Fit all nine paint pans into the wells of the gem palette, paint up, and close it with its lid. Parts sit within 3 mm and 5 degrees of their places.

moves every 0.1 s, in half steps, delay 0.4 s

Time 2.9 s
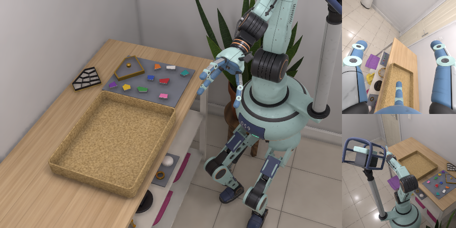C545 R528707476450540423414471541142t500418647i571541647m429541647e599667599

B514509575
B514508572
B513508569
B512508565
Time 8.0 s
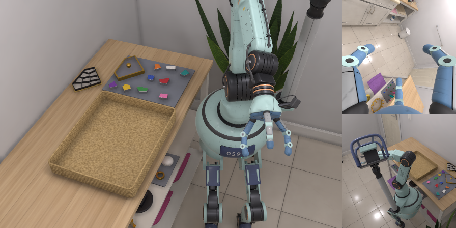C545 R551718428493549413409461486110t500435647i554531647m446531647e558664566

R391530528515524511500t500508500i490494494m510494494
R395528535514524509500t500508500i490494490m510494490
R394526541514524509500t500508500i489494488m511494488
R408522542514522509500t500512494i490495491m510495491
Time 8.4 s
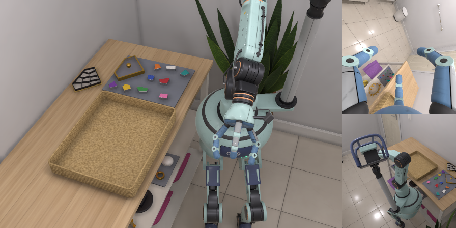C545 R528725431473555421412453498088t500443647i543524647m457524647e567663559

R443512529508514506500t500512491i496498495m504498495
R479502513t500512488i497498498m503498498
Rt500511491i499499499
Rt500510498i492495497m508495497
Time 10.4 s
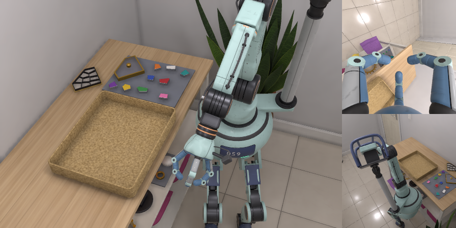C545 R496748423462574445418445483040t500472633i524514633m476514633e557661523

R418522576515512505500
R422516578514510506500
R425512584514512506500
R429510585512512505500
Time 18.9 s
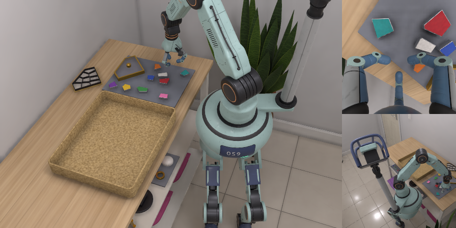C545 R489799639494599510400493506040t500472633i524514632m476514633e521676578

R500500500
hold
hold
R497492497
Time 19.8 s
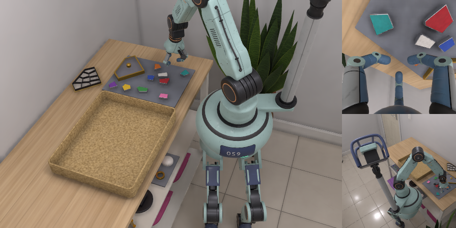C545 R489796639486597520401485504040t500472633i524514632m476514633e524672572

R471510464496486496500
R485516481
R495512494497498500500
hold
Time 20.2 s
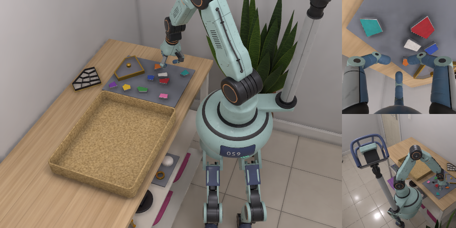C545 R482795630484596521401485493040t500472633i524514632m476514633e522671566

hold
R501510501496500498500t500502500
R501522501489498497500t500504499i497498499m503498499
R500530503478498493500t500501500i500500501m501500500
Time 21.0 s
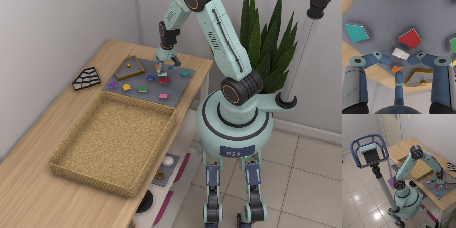C545 R479801626486598512401487489037t500474632i523513632m477513632e517675571

R500520500t500500501i499500500m501500500
R501512499t500501501
hold
hold
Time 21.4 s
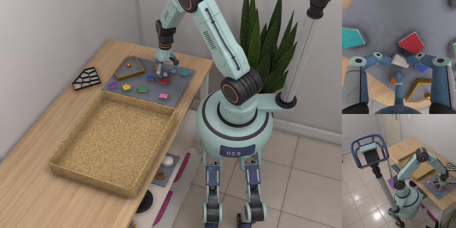C545 R479808626492599494401491490036t500474632i523513633m478513633e513682580

Rt500505499i496497500m504497500
hold
Rt500504500m504497500
Rt500499500i500499500m501500500
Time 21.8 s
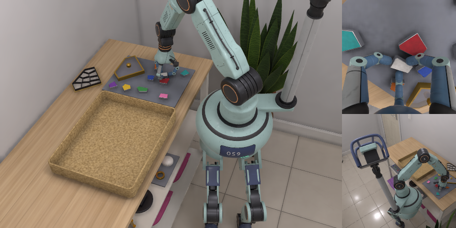C545 R479810626492599493401492490034t500475633i521513632m479513633e513682581

Rt500503498i494497496m506497496
Rt500507495i489494493m511494492
Rt500510494i486492490m514492490
hold
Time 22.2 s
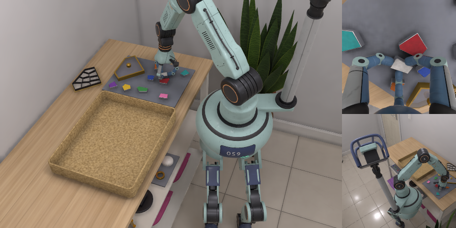C545 R479810626492599493401492490028t500478633i519511633m481511633e513682581

hold
R500484500m515494491
R497464500500502500500t500507496i485494491m515495491
R487438498504512502500m515496491
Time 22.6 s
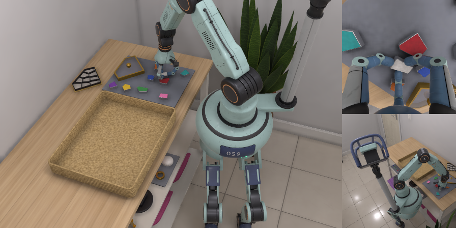C545 R479810626492599493401492490025t500480631i519510632m481509632e513682581

R476426497508526506500
R456444493513546512500
R438474491516562518500
R431494489516570524500t500506497m516497491
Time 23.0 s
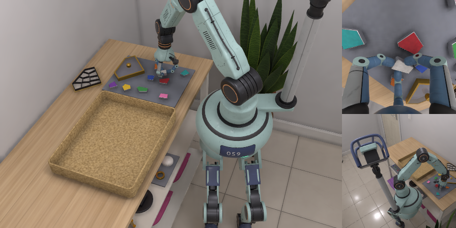C545 R478803626492600495401491493024t500481631i519510632m481508632e515679577

R431498489513572529500
R430500490505570533500
R428500492498570534500t500505497m516497491
R428502492490570531500i484494490
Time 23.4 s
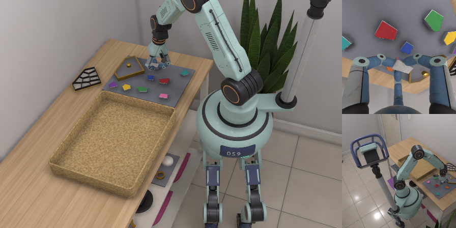C545 R466795625481597512408478533024t500481631i519510632m481508632e515674567

R424500490483570529500m516498491
R423500491476568527500
R423500491472568525500
R424500493470566524500m517498490
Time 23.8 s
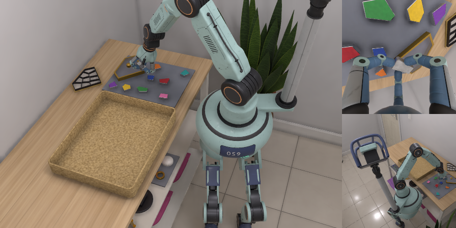C545 R450795623469592525445461574024t500482631i519510632m482508632e510676562

R423498491470568524500
R425500492468568518500
R424500493465568515500i483495489
R425500494463566506500t500504498
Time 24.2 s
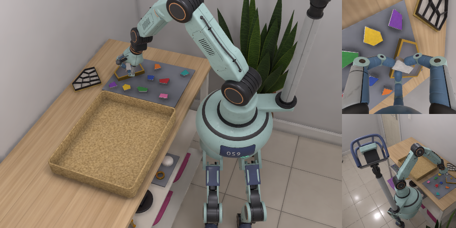C545 R433795621464590524496473596024t500482631i519510632m482509632e503680562

R427498493460566501500i483495490
R427498493459566494500
R428500495461564487500
R431500498464562481500i483495489
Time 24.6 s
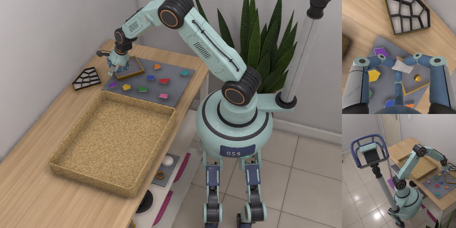C545 R417795620466592518546499589024t500482631i519510632m482509632e495688564

R438502497470558481500t500503498i483496489m517498490
R453508496481544488500
R473514497490526495500
R489510499496512498500
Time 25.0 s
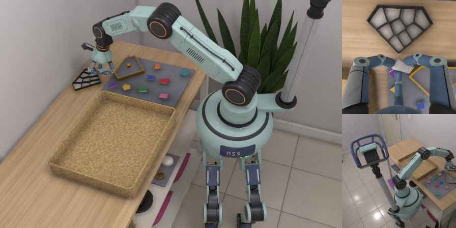C545 R402795618481598504582514555024t500482631i520509632m482509632e483705571

hold
R499500501t500503499
Rm517499490
R500502500500500500500t500502499i482496489
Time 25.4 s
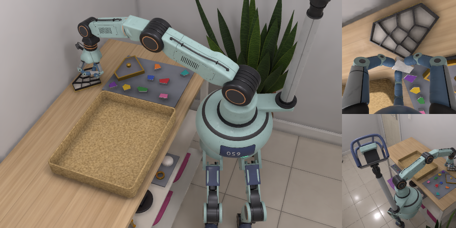C545 R396797617488599497593512534024t500482631i520509632m482509632e477720575

R496512501503500497500
R491526502505502493500
R487536504508502488500
R486538505511502485500
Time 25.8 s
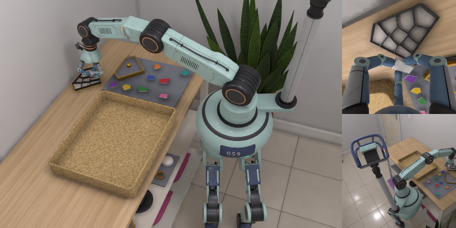C545 R396797617488599497593512533024t500482631i520509632m482509632e477720576

R490532504509502489500i482497488
R497524503m518499490
R500514500t500501499
R500510500m517499490
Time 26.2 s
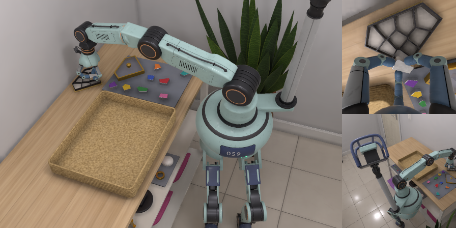C545 R393804618496600503594503533024t500482631i520509632m482509632e473733576

R501506499
R503502500
R503502500t500501500i481497489
R501504501
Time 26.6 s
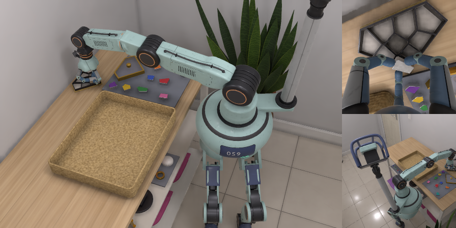C545 R393808618498600505595501532024t500482631i520510632m482510632e472738577

R500504500501500499500m517498490
R500504500i481498489
R500506500
hold
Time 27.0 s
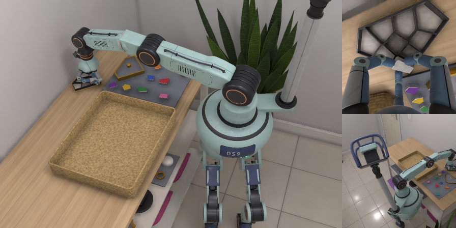C545 R393808618498600505595501532025t500482631i520510632m482510632e472737576

R500502500
hold
hold
Ri490498495m509498496
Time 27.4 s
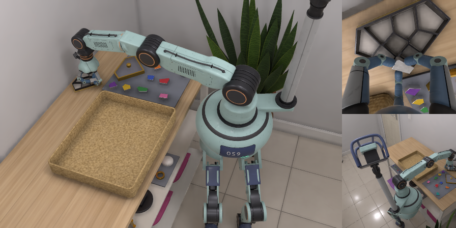C545 R393809618498600505595500532025t500482631i519510632m482510632e472738576

Rt500499500i499500500m501500500
Rt500498500i502501500m498501500
Rt500496500i503502500m497502500
hold
Ri501501500
hold
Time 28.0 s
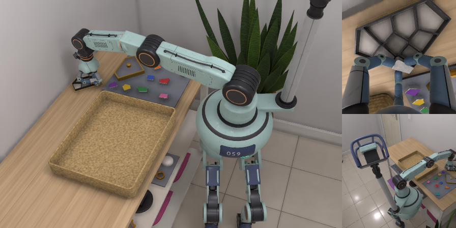C545 R393809618498600505595500532025t500481632i520510632m481509632e472738576

Ri499500500
R500492500t500494500i504503500m495503500
R500478500t500493501m495504500
R504458499503494503500m496503500
R516438494505484509500
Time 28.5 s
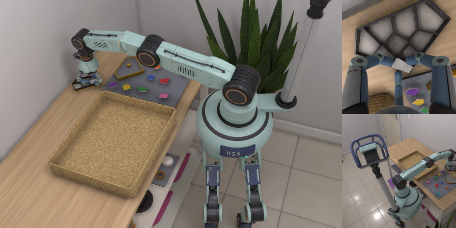C545 R393809618498600505595500532031t500478631i522511632m479511632e472738576

R530436489508476515500
R545456484513464518500
R555482480515458519500
R565494477517450519500
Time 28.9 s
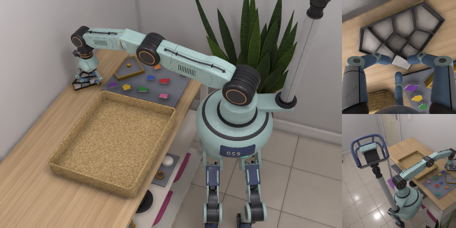C545 R394803618496600506594501535042t500471632i526514632m474514632e474726574

R575498476524442518500
R582500472530436516500
R588502469532434509500
R591504470530434497500
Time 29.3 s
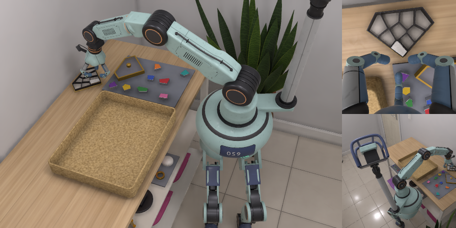C545 R403795615480597513579509561043t500471632i526514632m474514632e486697564

R588502472529434487500
R587502471528432483500
R588502469527430482500
R588502469525432480500
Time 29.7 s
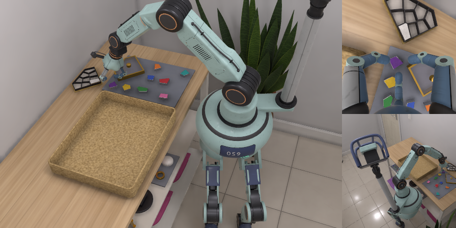C545 R421794609462590520542497591043t500471632i526514632m474514632e499681556

R587502471525432477500
R587502471524430476500
R584502471520432474500
R584502471514432471500
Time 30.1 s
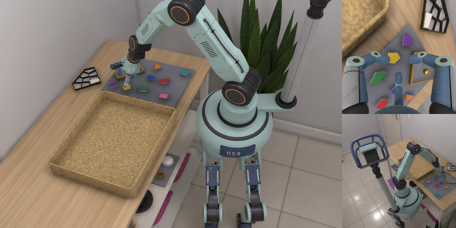C545 R440794603462590520492475597043t500471632i526514632m474514632e509673551

R582502472513432470500
R582502472512432471500
R579502472510434475500
R564508478507446483500
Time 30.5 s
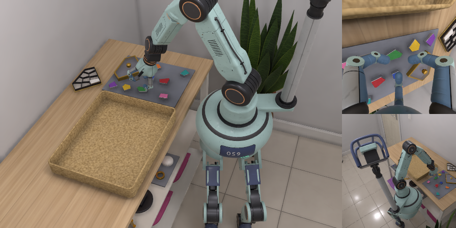C545 R459794596469593518442466574043t500471632i526514632m474514632e519668546

R540518488505466490500
R519520494502482493500
hold
hold
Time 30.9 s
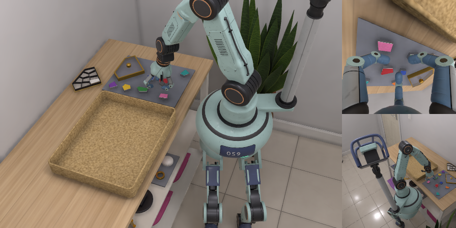C545 R476795590478597514410474534043t500471632i526514632m474514632e526665543

R501500501
hold
hold
R497510500497500497500
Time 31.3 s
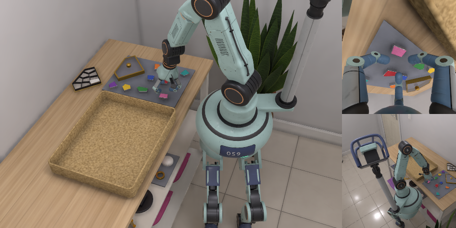C545 R480798589480597513405477523043t500471632i526514632m474514632e525665544

R496522498495500491500
R495528497490500482500
R493530498484500476500
R494530500486500478500
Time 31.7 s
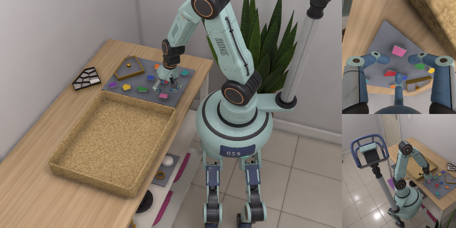C545 R480798589480597513405478523043t500471632i526514632m474514632e524666545

R497530500490500482500t500502500
R499526499493500490500t500504499i496498499m504498499
R500520500t500502500i498499500m502499500
R500510500t500504499i495498498m505498498
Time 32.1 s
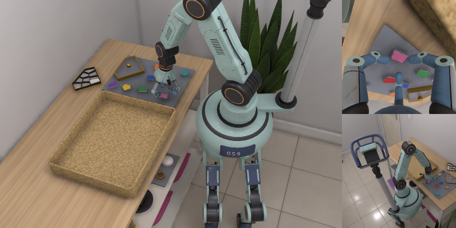C545 R479804588494600504403493524043t500471632i526514632m474514632e515671551

R500504500t500499501i500501501m500501501
Ri500500501m500500501
R500500500t500503500i497498501m503498501
Rt500504500
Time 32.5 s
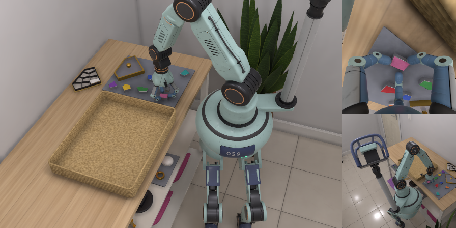C545 R479809588500600500403500524038t500473632i524513632m476513632e510673554

Rt500505500i496498500m504498500
Rt500504500i496498500m504498500
Rt500500499i498499499m502499499
Rt500504497i492496495m508496495
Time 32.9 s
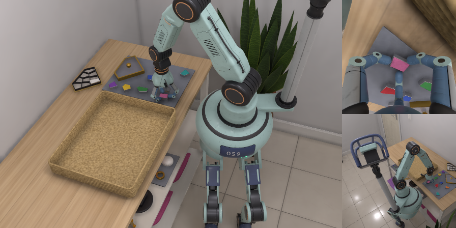C545 R479809588500600500403500524035t500475633i522513632m478513633e510673554

Rt500508495i487493491m513493491
Rt500509495i486492490m514492490
hold
Rm515494491
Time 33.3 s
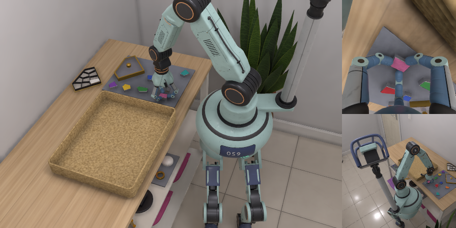C545 R479809588500600500403500524030t500477632i520511633m480511633e510673554

Rt500505497i485494491m515496491
Ri485495491m516497491
hold
R500498500
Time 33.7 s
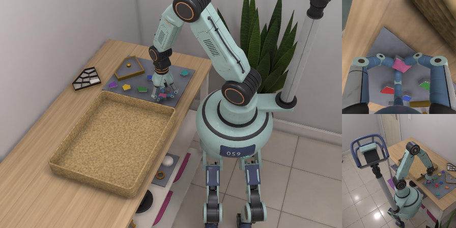C545 R479809588500600500403500524026t500481630i520509632m480508632e510673554

R500486500m516498491
R499468501t500504498i484496491
R484448506503498506500
R465436515509494513500m517498491
R437448529517490525500
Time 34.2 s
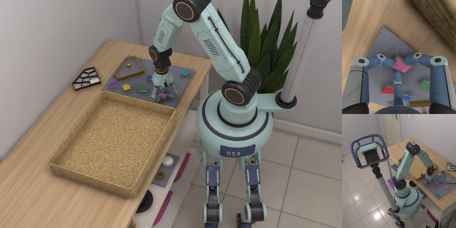C545 R479808588500600500403500524025t500481630i520509632m480508632e511673553

R414470539524486535500
R400488547525484537500i483496490m517498490
R398498548522482531500t500503499
R398502548519482521500t500502499
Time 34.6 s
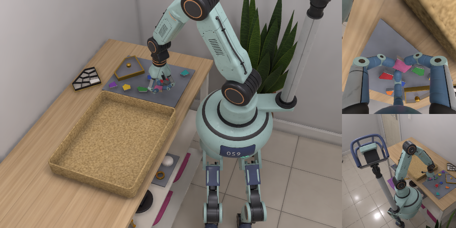C545 R471797592490599507403489520025t500482630i520509632m480508632e518669548

R397500550515484514500
R391500552511484506500m518499490
R392500551510484502500
R392500551507484499500
